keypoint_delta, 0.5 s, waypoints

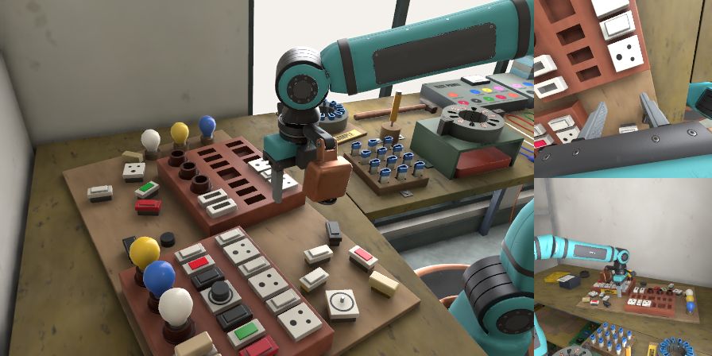R 62 474 660, 0 100 1, 88 0 47, 58. Base. Camera 568, 2 56 83, 100 -3 0

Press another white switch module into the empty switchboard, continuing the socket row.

R541515400499500501503500493 B500500500
